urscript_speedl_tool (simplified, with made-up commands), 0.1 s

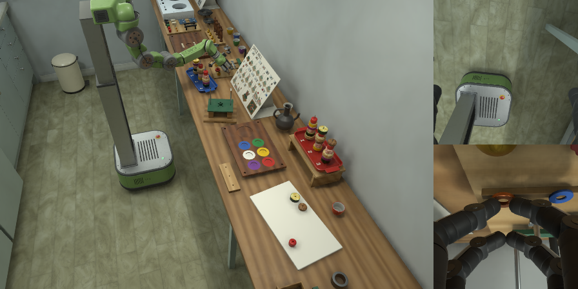R 91 1245 1986, 61 78 13, -21 0 98, 7, tips 18 -12 146, 18 11 145, -18 7 145, -18 -8 145. L -715 1133 2552, 0 100 0, 93 0 37, 126, tips 18 74 147, 18 -74 147, -18 -74 147, -18 74 147. Base. Camera 2141, 0 71 70, 100 0 0

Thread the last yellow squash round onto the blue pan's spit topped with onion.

right: speedl(in_tool([0.007, -0.001, -0.009, 0.00, 0.00, 0.00]), a=5)
right: rq_move(255)
right: set_thumb([0.000, 0.000, 0.000])
right: set_index([0.000, 0.000, 0.000])
right: set_middle([0.000, 0.000, 0.000])
right: set_ring([0.000, 0.000, 0.000])
left: speedl(in_tool([0.000, 0.000, 0.000, 0.00, 0.00, 0.00]), a=5)
left: rq_move(0)
left: set_thumb([0.000, 0.000, 0.000])
left: set_index([0.000, 0.000, 0.000])
left: set_middle([0.000, 0.000, 0.000])
left: set_ring([0.000, 0.000, 0.000])
set_base([0.000, 0.000, 0.00])
